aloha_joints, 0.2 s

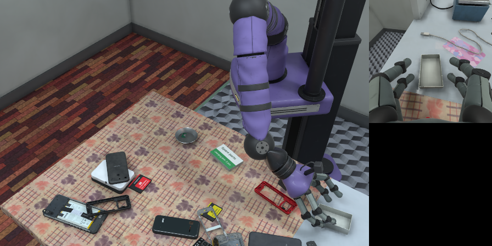R joints -56 51 21 100 68 41 -47, 51 592 45, -69 44 -58, 54 84 0, 74, tips 18 -45 147, 18 45 147, -18 44 147, -18 -43 147. Torso joints 439. Camera 504 1180 926, -10 -74 -67, -99 13 0
[-0.983, 0.893, 0.359, 1.740, 1.187, 0.719, -0.813, 0.59, 0.018, -0.045, 0.147, 0.018, 0.045, 0.147, -0.018, 0.044, 0.147, -0.018, -0.043, 0.147, 0.439]

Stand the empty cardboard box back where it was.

[-0.995, 0.796, 0.330, 1.754, 1.125, 0.751, -0.703, 0.59, 0.018, -0.044, 0.147, 0.018, 0.046, 0.147, -0.018, 0.045, 0.147, -0.018, -0.046, 0.147, 0.439]
